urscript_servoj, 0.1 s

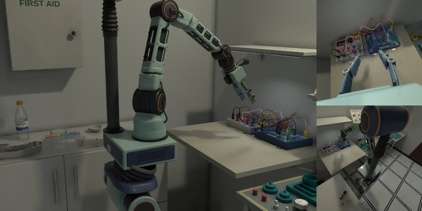R joints -42 13 -32 114 -2 20 15, 593 86 220, 59 -1 -81, -1 -100 0, 69. Torso joints 372. Base. Camera -482 -1178 555, 41 88 -23, 91 -42 0
servoj([-0.7248, 0.2216, -0.5663, 1.9922, -0.0406, 0.3437, 0.2536])
rq_move(128)
set_torso([0.372])
set_base([0.000, 0.000, 0.0000])

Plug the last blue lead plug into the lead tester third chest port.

halt
